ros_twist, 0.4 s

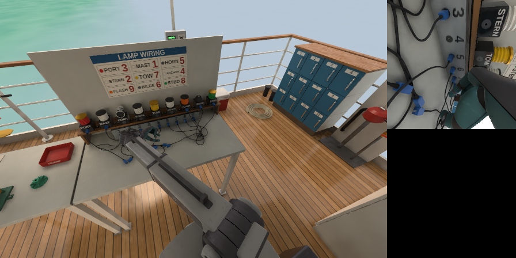R 728 63 93, -27 -72 -64, 94 -35 0, 13, tips 15 25 122, 15 71 123, 6 36 86, -8 31 78, -18 32 70. Base. Camera 27 136 836, 64 -31 -71, -44 -90 0

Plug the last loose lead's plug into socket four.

twist: {linear: {x: -0.016, y: -0.034, z: -0.129}, angular: {x: -0.01, y: 0.00, z: 0.08}}
gripper: {position: 0.013}
thumb: {thumb_x: 0.000, thumb_y: 0.000, thumb_z: 0.000}
index: {index_x: 0.000, index_y: 0.000, index_z: 0.000}
middle: {middle_x: 0.000, middle_y: 0.000, middle_z: 0.000}
ring: {ring_x: 0.000, ring_y: 0.000, ring_z: 0.000}
little: {little_x: 0.000, little_y: 0.000, little_z: 0.000}
cmd_vel: {linear: {x: 0.000, y: 0.000}, angular: {z: 0.000}}
